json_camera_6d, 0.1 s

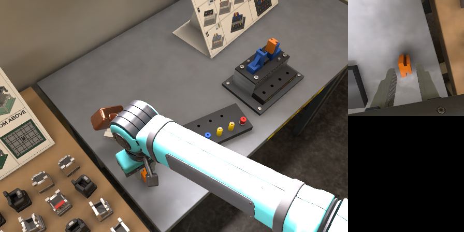R -77 142 818, -1 54 84, -83 47 -31, 31. Camera 823, 0 -54 -84
{"arm": {"position": [-0.077, 0.142, 0.818], "rotation": [0.559, 0.699, -0.446, -0.829, 0.466, -0.309], "gripper": 0.031}}

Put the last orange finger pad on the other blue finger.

{"arm": {"position": [-0.077, 0.150, 0.830], "rotation": [0.560, 0.699, -0.445, -0.829, 0.466, -0.310], "gripper": 0.031}}
